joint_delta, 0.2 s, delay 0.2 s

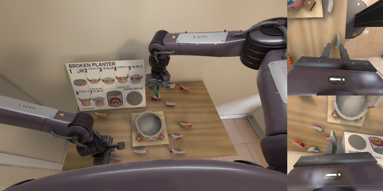R joints 99 21 -114 82 -72 13 -41, 522 -106 162, -5 -1 -100, -21 98 1, 10. L joints 92 42 -135 136 -48 -27 -106, 234 138 69, -2 -12 -99, -99 11 0, 30. Torso joints 821. Base. Camera 128 -4 701, 56 -5 -82, -8 -100 0

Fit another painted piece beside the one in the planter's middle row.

R501471516573517472876490 L453535529505483477425500 B500500500
